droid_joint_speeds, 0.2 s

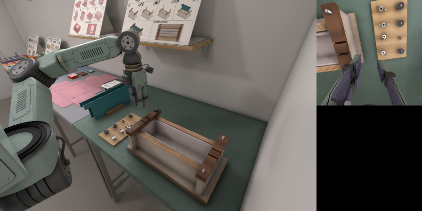R joints -72 109 66 115 62 101 -40, 611 61 150, 1 -1 -100, 16 99 -1, 33. Torso joints 618. Base. Camera 252 -349 478, 64 55 -54, 62 -78 -5

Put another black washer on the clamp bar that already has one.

[-0.67, -0.34, 0.02, 0.44, 0.22, -0.02, 0.34, 0.72, 0.000, 0.000, 0.000, 0.00]
